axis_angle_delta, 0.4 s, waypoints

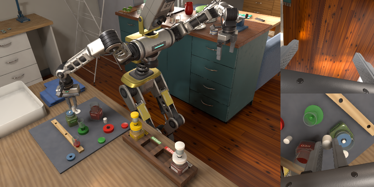R 43 -588 161, -1 0 -100, -62 -79 0, 20. L 475 141 331, 0 0 -100, 0 100 0, 110. Base. Camera 1089 -933 894, -66 51 -56, 65 76 -8

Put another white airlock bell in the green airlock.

right position: 5.5 0.0 -2.0; rotation: -0.04 -0.10 0.99 5.4; gripper: 1.4
left position: 0.0 0.0 0.0; rotation: -0.72 0.70 -0.05 0.1
base: 0.0 0.0 0.0
